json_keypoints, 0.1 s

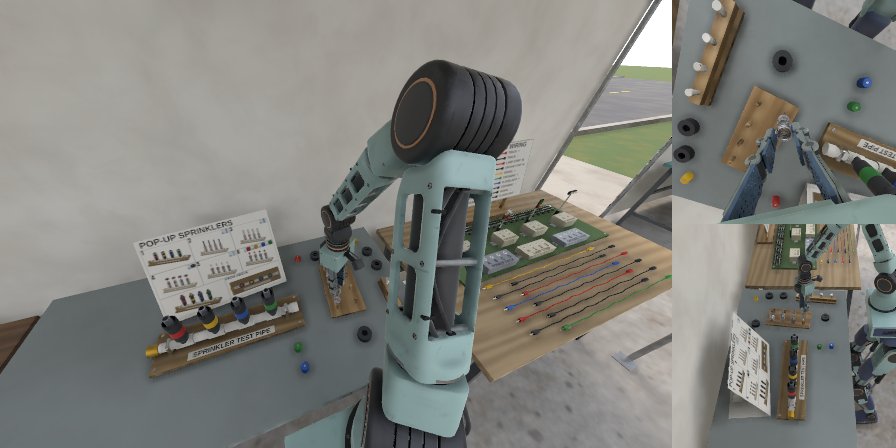R 422 -50 147, 1 0 -100, -60 80 0, 28. Base. Camera 1 106 754, 74 -27 -62, -34 -94 0
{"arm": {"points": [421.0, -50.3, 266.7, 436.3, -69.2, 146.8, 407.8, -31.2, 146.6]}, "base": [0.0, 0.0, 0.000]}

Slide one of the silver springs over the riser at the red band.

{"arm": {"points": [422.8, -31.5, 313.9, 435.9, -47.6, 194.0, 411.0, -14.6, 193.9]}, "base": [-0.1, -0.1, 0.000]}
